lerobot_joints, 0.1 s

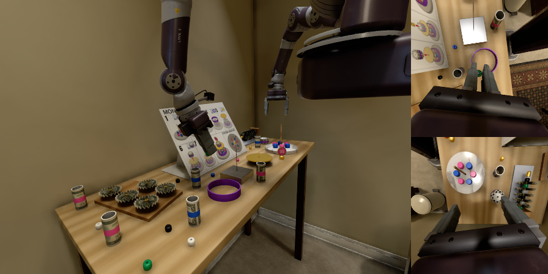R joints 43 54 9 79 12 49 29, 405 -463 987, -3 24 -97, 99 16 0, 94. L joints 10 38 35 95 44 33 20, 376 160 944, -14 -41 -90, -95 32 0, 15. Torso joints 842. Base. Camera 26 567 1097, 65 -73 -21, -76 -65 -7
{"right_j1.pos": 42.9, "right_j2.pos": 54.4, "right_j3.pos": 8.9, "right_j4.pos": 79.2, "right_j5.pos": 11.6, "right_j6.pos": 48.9, "right_j7.pos": 29.2, "right_grip.pos": 100, "left_j1.pos": 10.3, "left_j2.pos": 37.9, "left_j3.pos": 35.4, "left_j4.pos": 94.6, "left_j5.pos": 43.5, "left_j6.pos": 33.0, "left_j7.pos": 20.0, "left_grip.pos": 16, "t1.pos": 842.5, "forward.pos": 0.0, "left.pos": 0.0, "turn_left.pos": 0.0}

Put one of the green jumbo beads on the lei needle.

{"right_j1.pos": 42.9, "right_j2.pos": 54.4, "right_j3.pos": 8.9, "right_j4.pos": 79.2, "right_j5.pos": 11.6, "right_j6.pos": 48.9, "right_j7.pos": 29.2, "right_grip.pos": 100, "left_j1.pos": 3.4, "left_j2.pos": 33.1, "left_j3.pos": 35.0, "left_j4.pos": 98.0, "left_j5.pos": 47.2, "left_j6.pos": 33.6, "left_j7.pos": 23.8, "left_grip.pos": 12, "t1.pos": 842.4, "forward.pos": 0.0, "left.pos": -0.1, "turn_left.pos": 0.0}
